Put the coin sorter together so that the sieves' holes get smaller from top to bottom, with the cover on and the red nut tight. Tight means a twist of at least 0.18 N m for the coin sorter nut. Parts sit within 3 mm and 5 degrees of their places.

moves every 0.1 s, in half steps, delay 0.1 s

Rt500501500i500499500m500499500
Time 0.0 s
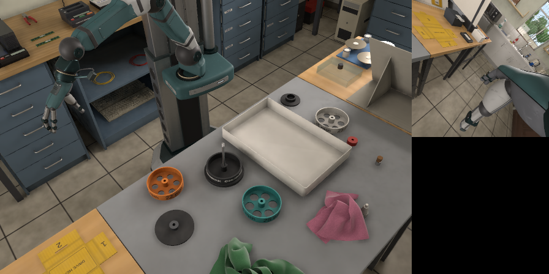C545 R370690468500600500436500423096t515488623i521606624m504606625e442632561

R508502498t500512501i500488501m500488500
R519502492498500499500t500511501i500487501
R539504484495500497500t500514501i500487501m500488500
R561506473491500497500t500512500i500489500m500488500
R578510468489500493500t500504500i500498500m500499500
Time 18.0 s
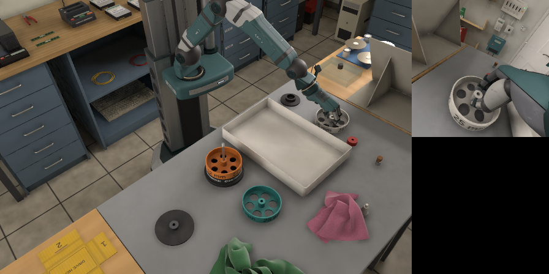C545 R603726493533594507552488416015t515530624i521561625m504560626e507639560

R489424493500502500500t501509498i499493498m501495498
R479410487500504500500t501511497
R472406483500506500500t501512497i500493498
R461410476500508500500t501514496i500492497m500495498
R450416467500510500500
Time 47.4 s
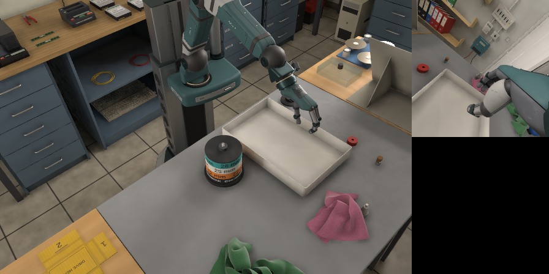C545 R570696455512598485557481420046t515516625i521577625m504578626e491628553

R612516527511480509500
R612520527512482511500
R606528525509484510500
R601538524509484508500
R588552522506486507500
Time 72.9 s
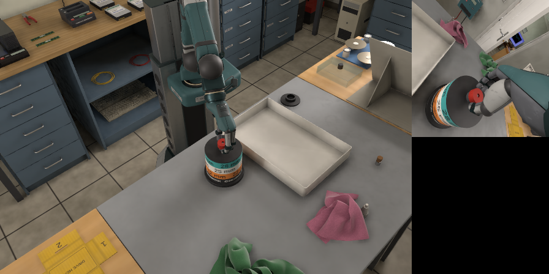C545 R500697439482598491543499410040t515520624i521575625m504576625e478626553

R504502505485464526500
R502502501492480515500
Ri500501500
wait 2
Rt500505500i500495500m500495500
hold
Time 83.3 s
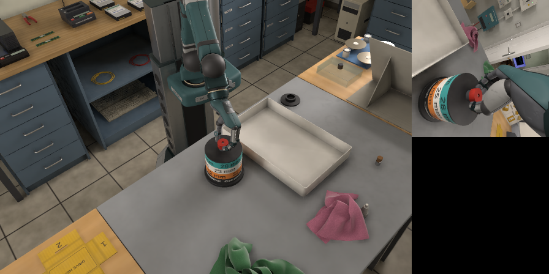C545 R500697439470593477561500421031t515523624i522570625m504567625e478625556

Rt500503500i499499500m500499500
Rt501508499i499495500m500499499
Rt501509499
R500498500504508493500i500495499m500497499
R499498496511524482500t500509499i500494499m500496499
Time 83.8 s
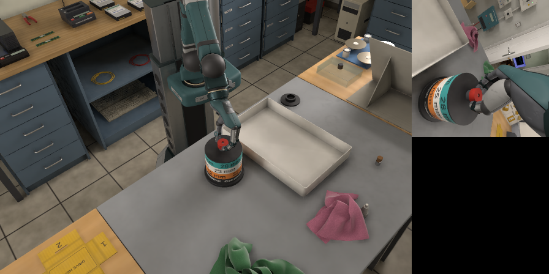C545 R500697440471593477561500421028t515524624i521569625m504566625e478625556

R496498495517538474500t501511498
R494498495516544470500t502512497i500494498
R495500497510536476500t503514497i500492498m500495499
R498500499505516488500t505515496i499491498m500494498
R500500500501504498500t506516496i499491498m500493498
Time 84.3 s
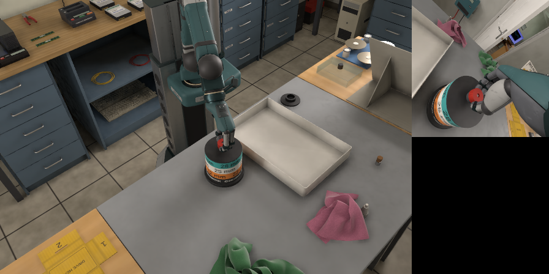C545 R500697439488599495533500406026t512525624i522567625m504565625e478626553

Rt507518496i499490498
hold
R498500499502510493500
R496500499505526482500t508519495i499490497
R494500500505538474500
R494500500503542470500
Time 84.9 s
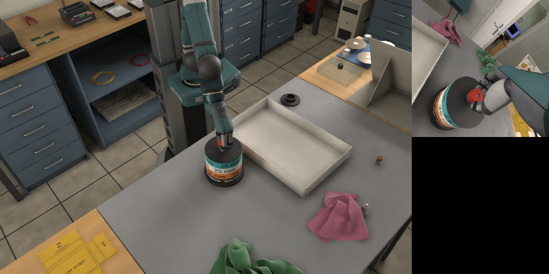C545 R500697439494600498524500403025t511525624i521567625m504564625e478626553

R496500499503534476500
Rt511518495
R498502501
R498502501500502500500t513518495
hold
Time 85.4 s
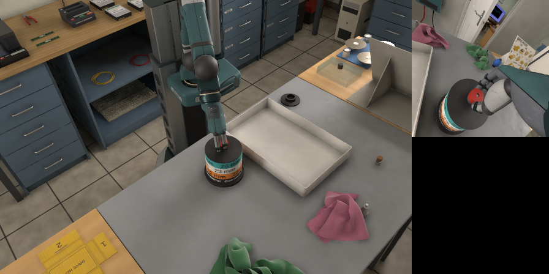C545 R499697439510599500501500400024t510526624i521567625m504564625e478626553

hold
Rt506509498i499495498m500497499
Rt499500500i500499500m500500501
Rt499498500i500502500m500502500
R500500500t500496500i500504500m500504500
Rt502491500i500511500m500513499
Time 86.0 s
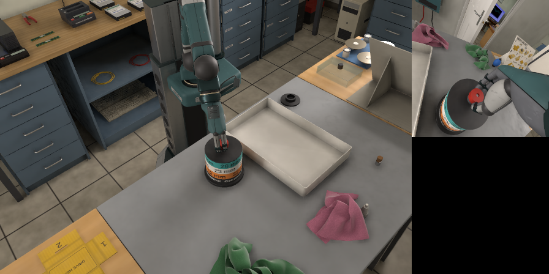C545 R499697439510599500501500400028t510524624i521569625m503565626e478626553

Rt504490500m501513499
Rt504495500i500505500m501509500
hold
R500494500m500500501
R500482500m500499500
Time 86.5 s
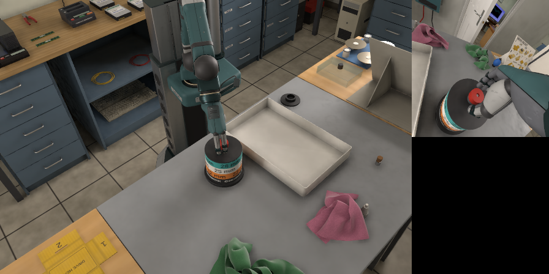C545 R499697439510599500501500400047t514516624i521577625m504578625e478626553

R501462502498500501500
R499440504496500499500
R498434513492498500500
R495444525484496501500
R494454535475494501500t501500500
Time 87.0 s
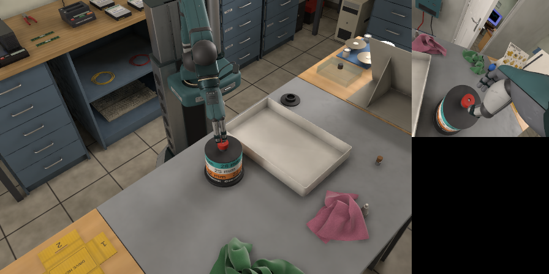C545 R499684441510599495502495400047t514516624i521577625m504577625e477625558

R494458542470494503500
R495466539473494502500
R497474530480496502500
R498482520485498500500
R499490511492498500500
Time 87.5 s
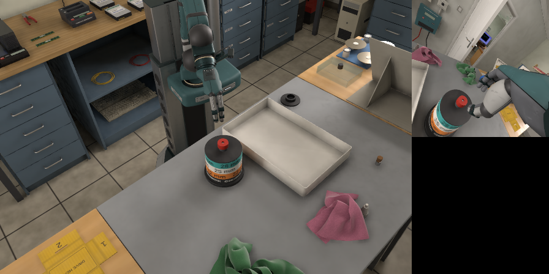C545 R498674450510596473507472404047t515516624i521577625m504577625e474623577

R499496504
R500500500500500500500
hold
hold
hold
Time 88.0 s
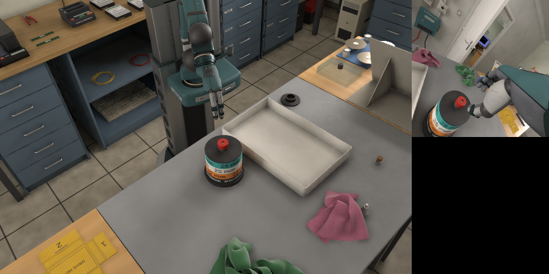C545 R497673451510595470507469405047t515516624i521577625m504577625e474623580

hold
hold
hold
hold
hold
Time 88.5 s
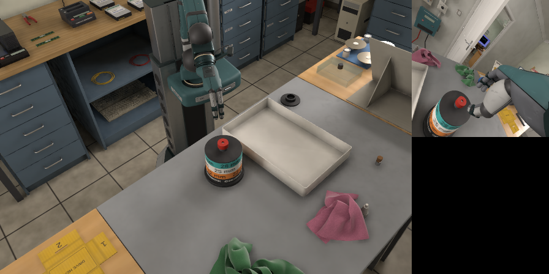C545 R497673450510595470507470405047t515516624i521577625m504577625e474623580

done
